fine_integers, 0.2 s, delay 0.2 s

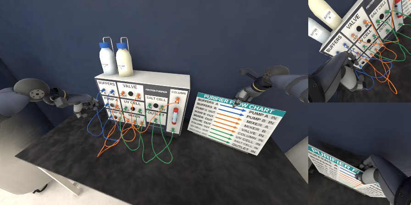R 663 -433 272, -13 33 -94, 88 -40 -26, 1, tips 15 38 125, 21 55 125, 4 54 125, -13 54 123, -28 53 110. L 509 346 289, 10 -1 -99, -90 43 -9, 21, tips 17 -22 106, 17 -72 108, 7 -43 74, -10 -40 66, -21 -39 59. Base. Head 4 34. Camera 139 6 624, 82 6 -56, 7 -100 0
66344,-43328,27170,-23667,-14734,-885,140,1508,3801,12493,2117,5465,12546,412,5416,12547,-1304,5353,12272,-2812,5274,10973,50877,34647,28904,-16370,25844,-903,2083,1683,-2172,10612,1664,-7190,10753,660,-4319,7390,-986,-4017,6570,-2104,-3934,5932,0,0,0,686,5999

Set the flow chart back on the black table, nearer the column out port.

65671,-42998,27345,-23839,-14872,-1094,53,1712,5918,11542,2009,4454,12135,415,4688,12237,-1209,4779,11980,-2704,5083,10869,50850,34656,28913,-16369,25842,-907,2117,1613,-2156,10630,1654,-7208,10736,661,-4342,7358,-992,-4015,6579,-2077,-3937,5938,-7,0,-1,659,6019
